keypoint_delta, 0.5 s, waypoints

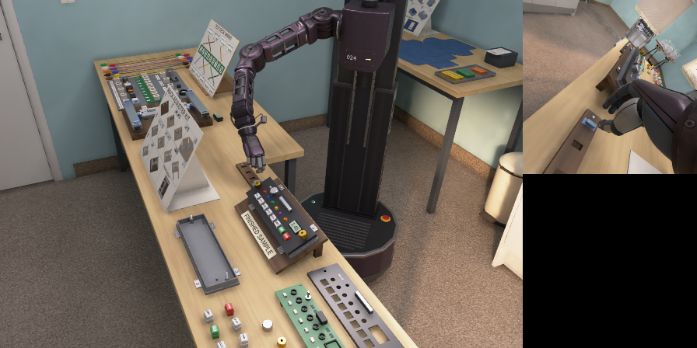R -15 864 1343, 0 100 0, 41 0 -91, 19, tips 12 24 105, 20 55 106, 5 55 105, -8 34 55, -18 33 50. Base. Camera 1707, 0 55 83, 100 0 0

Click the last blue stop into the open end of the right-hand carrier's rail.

R499554502501500497496500504t500500500m500500500r500500500l500500500 B500500500
